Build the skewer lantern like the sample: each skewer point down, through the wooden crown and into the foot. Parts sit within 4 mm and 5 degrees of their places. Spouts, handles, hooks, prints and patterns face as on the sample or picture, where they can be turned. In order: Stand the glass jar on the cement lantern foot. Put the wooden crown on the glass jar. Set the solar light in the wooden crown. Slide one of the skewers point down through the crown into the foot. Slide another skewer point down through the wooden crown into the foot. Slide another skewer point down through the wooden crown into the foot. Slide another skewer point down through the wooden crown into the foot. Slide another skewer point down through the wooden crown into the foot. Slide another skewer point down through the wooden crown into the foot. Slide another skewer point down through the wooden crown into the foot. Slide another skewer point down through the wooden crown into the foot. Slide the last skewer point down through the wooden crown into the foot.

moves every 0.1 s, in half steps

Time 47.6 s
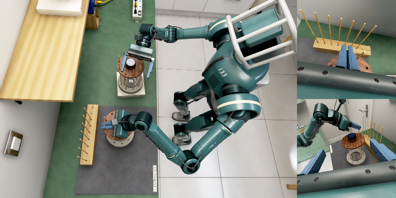C567 R499696354476529407403500525110e551730445 L466718298420560504504499600003e563725263

L500510500
hold
hold
hold
L500504498500500498515
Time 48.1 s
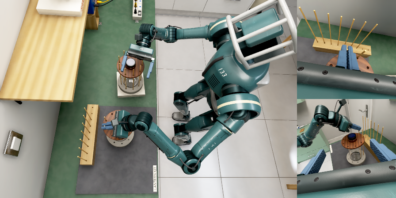C567 R499696354476529407403500525110e551730445 L466719298420560503504499600003e564726263

hold
hold
hold
L500488502
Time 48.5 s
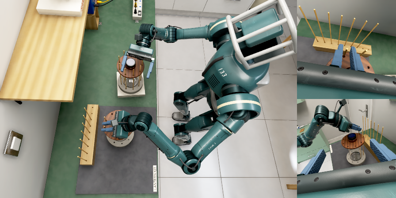C567 R499696354476529407403500525110e551730445 L466719298421561503504499600018e564726263

L498472502
L489460509500502500500
L475456522500504502500
L457468539500506502500
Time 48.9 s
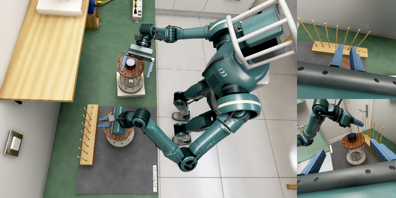C567 R499696354476529407403500525110e551730445 L462711301420560505506499600018e559722265

L442486554500510502500
L432500562500512502500
L430504566500512502500
L438504558500510502500
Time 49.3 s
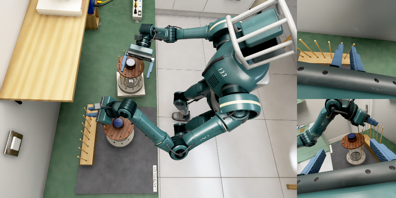C567 R499696354476529407403500525110e551729445 L448711314421560512514499599018e550719277

L451502547500508504500
L470502528
L487500511500502502500
hold
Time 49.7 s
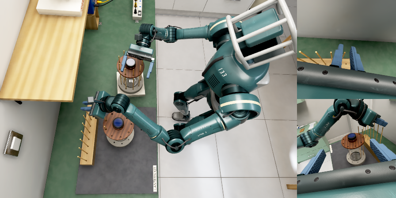C567 R499696354476529407403500525110e551729445 L443711319420558514517500599018e545716284

hold
hold
L496510500
L494522500
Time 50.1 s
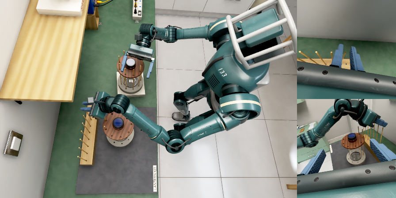C567 R499696354476529407403500525110e551730445 L442712319420558514517500599018e546717284

L492534501
L494536502
L496530502
L498522500
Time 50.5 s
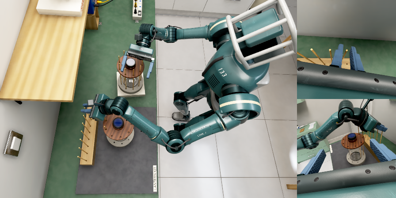C567 R499696354476529407403500525110e551730445 L441719319420558514517500599018e546720284

L500512498
hold
hold
L500500500502500500482
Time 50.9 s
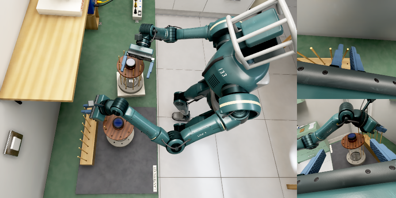C567 R499696354476529407403500525110e551730445 L441720319420558514517500599018e547721284

hold
L500500500
hold
hold
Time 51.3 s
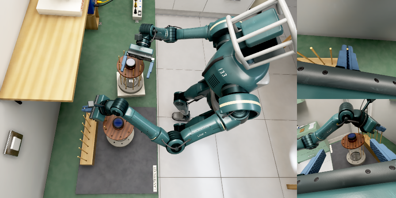C567 R499696354476529407403500525110e551730445 L441721319420558514517499599003e547721284

hold
L500496500
L500478500
L502454500e489482509
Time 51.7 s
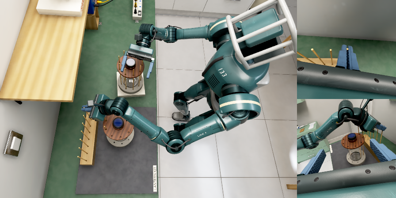C567 R499696354476529407403500525110e551730445 L441719319420558514517499599003e547720284

L502426500
L504410500
L512400501
L526406500
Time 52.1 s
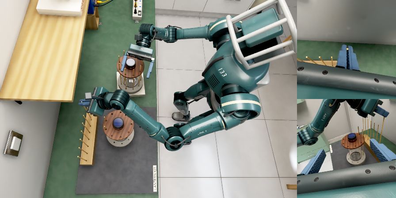C567 R499696354476529407403500525110e551729445 L443698319420558515517499599003e543711286

L542410499500500498500
L554414495
L560416496498500498500
L563418494
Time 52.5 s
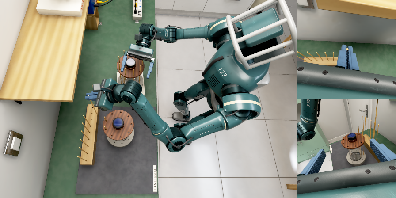C567 R499696354476529407403500525110e551729445 L455680319421559514517499599003e543702283

L563420494500500496500
L562422496
L558434496
L548456497500500498500e500480500
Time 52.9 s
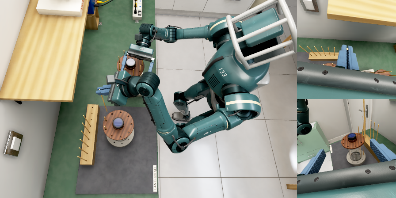C567 R499696354476529407403500525110e551729445 L468665318421560514517499599003e543694281

L532492496
L516524499
L506534498
L502528500
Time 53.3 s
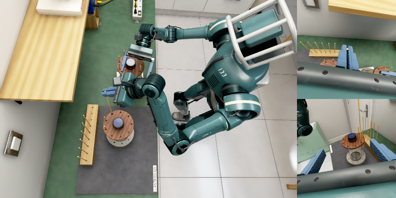C567 R499696354476529407403500525110e551730445 L471668317422561514517499599003e544696279

L500514502
hold
L500500500
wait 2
L500502500
hold
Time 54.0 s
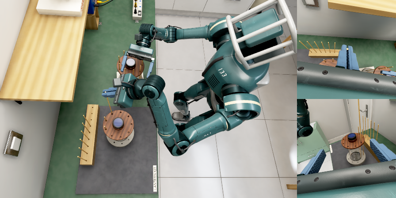C567 R499696354476529407403500525110e551730445 L471670317422561514517499599003e544698279

L498504498
L498510498
L500522500
L502538500
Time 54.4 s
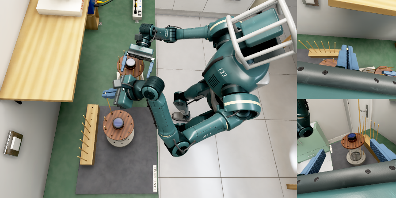C567 R499696354476529407403500525110e551730445 L471672317422561514517499599003e545700278

L502560500
L502580500
L502594500
L502600500500500502500
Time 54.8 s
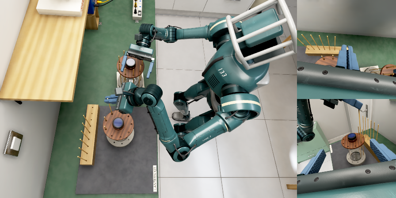C567 R499696354476529407403500525110e551730445 L472688317422561514517499599003e549711274

L502602500e533568482
L500600500
L500588500
L500572500
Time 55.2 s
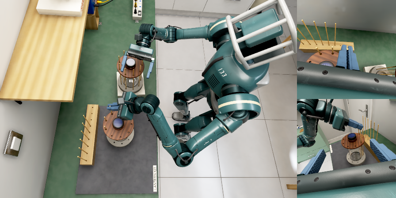C567 R499696354476529407403500525110e551730445 L472708317421560514517499599003e556724270

L500556500
L500542500
L500530500
L500520500
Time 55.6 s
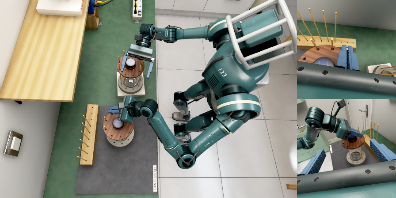C567 R499696354476529407403500525110e551730445 L472718317421560514517499599003e560728268

L500512500
hold
hold
L500502500500500500515
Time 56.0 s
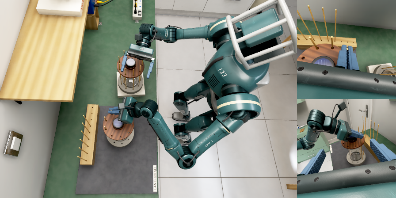C567 R499696354476529407403500525110e551730445 L472719317421560514517499599003e561729268

hold
hold
hold
L500496500
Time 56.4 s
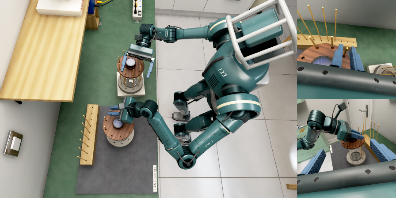C567 R499696354476529407403500525110e551730445 L472720317421560514517499599018e561729268

L498480500
L494464498
L480456495500504500500
L460460491498506500500
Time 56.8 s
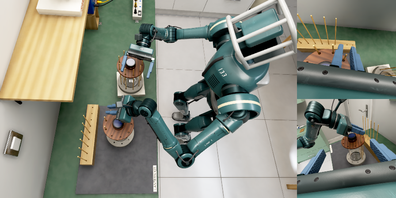C567 R499696354476529407403500525110e551730445 L469712316421560515518499598018e558726269

L435474486500510502500
L419492481500514502500
L413500478500514502500
L417500481500514502500
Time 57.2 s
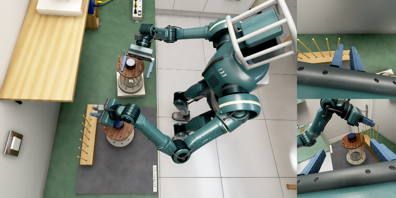C567 R499696354476529407403500525110e551730445 L452710313423559522527499596018e552720274

L429500483500512504500
L447502487500508504500
L472502492500504502500
L492500498
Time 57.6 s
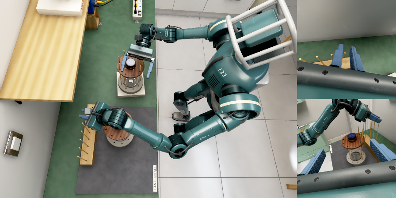C567 R499696354476529407403500525110e551730445 L443710310423558527533500595018e548716278

hold
hold
L496510500
L494522502
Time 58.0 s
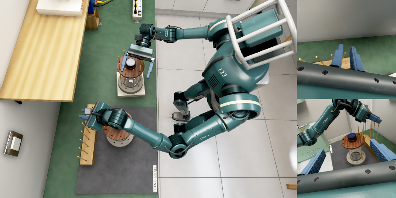C567 R499696354476529407403500525110e551730445 L442711310423558526532500595018e548716278

L494534502
L494536502
L496530500
L498524502
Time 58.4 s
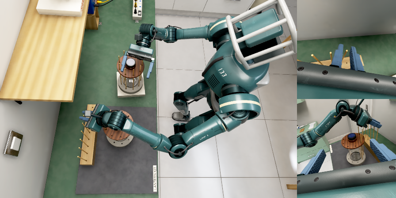C567 R499696354476529407403500525110e551730445 L441718311423558526532500595018e549719279

L500512500
L500504500
hold
L500500500500500500482
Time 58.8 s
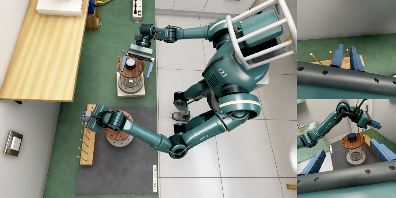C567 R499696354476529407403500525110e551730445 L441719311423558526532500595017e549720278

hold
hold
hold
L500496500
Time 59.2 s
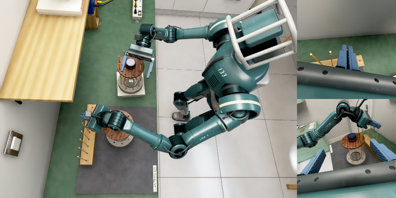C567 R499696354476529407403500525110e551730445 L441719311423558526532500595003e549720278

L500476500
L502450500
L502422500
L504404498e479450513
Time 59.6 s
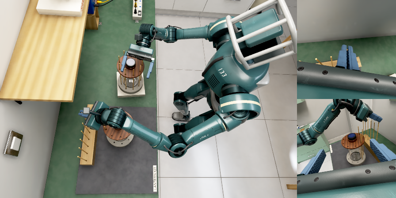C567 R499696354476529407403500525110e551730445 L442707311423558527533500595003e547715279

L513392489500496500500e483448509
L521396479500492500500
L530400466500490498500
L539406456500488498500
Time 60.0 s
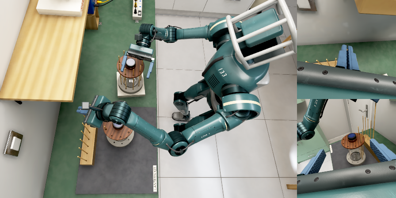C567 R499696354476529407403500525110e551730445 L447685305422559522527499596003e545703279

L549414453500486500500
L559420456500484500500
L569426458500484498500
L577432461500486498500
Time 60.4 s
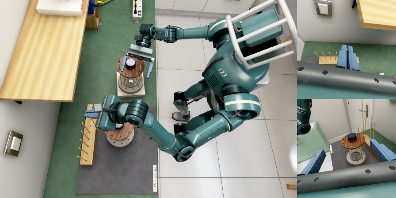C567 R499696354476529407403500525110e551730445 L461668296420559514516499599003e547696273

L576446465500486498500
L568464470500488498500
L549496479500492498500
Re500500500 L529524488e513528483
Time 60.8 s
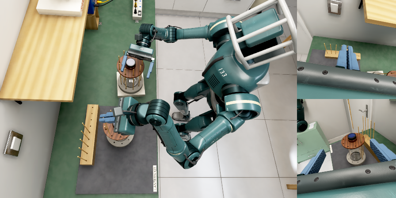C567 R499696354476529407403500525110e551730445 L474663291420559508509499600003e552693267

L508536497500498500500e509530489
L500532500e506524492
L500516500
L500506500
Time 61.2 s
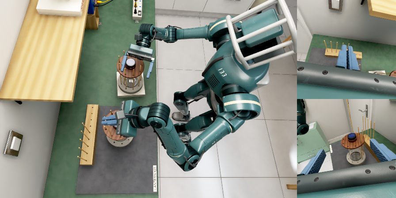C567 R499696354476529407403500525110e551730445 L474668290420559507508499600003e553699265

hold
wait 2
L500502500
L500504500
L500508500502500498500
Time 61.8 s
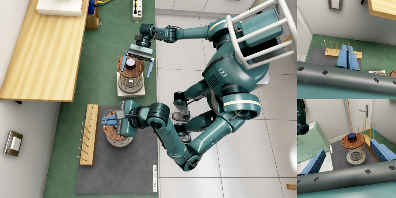C567 R499696354476529407403500525110e551730445 L474669290420559507508499600003e553699265

L500522500
L498538500
L498560500
L498578500
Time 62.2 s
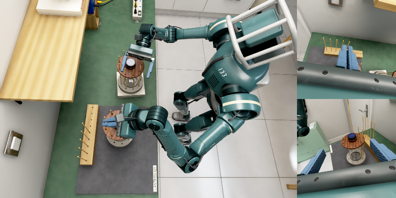C567 R499696354476529407403500525110e551730445 L474677290420560507508498600003e556704263

L498594500
L498602500
L498604500
L498598500
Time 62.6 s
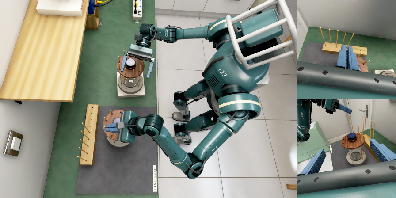C567 R499696354476529407403500525110e551730445 L473697290420560507508499600003e564716258

L500588500e531542492
L500572500e526536496
L500556500
L500542500
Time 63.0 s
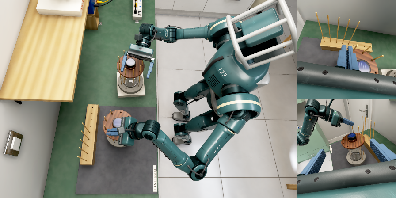C567 R499696354476529407403500525110e551729445 L473713290420560507508499600003e570724256

L500530500
L500522500
L500512500
hold
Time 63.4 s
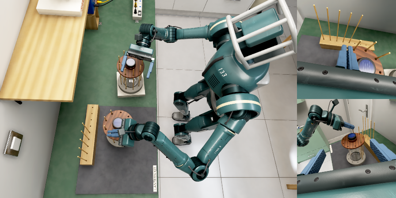C567 R499696354476529407403500525110e551729445 L473718290420560507508499600003e572726256

hold
L500502500498500498515
hold
hold
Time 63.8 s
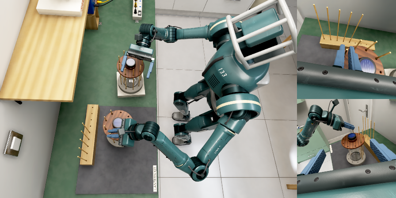C567 R499696354476529407403500525110e551730445 L473718290421560507508500600015e572726256

hold
L500488502
L498472502
L486460505
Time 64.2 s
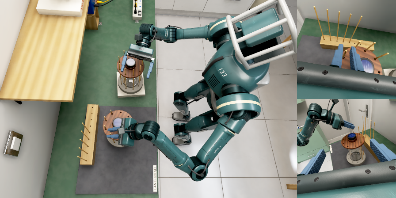C567 R499696354476529407403500525110e551729445 L473716290421560507508499600018e570725256

L467460512500500498500
L443472520500500496500
L422490529500500494500
L414502533498500494500
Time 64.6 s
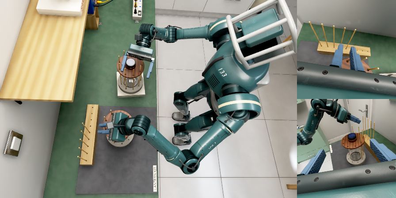C567 R499696354476529407403500525110e551729445 L462710294422563507508499600018e559720264

L410506532498498494500
L418506529498498494500
L436506524
L459504515500500498500
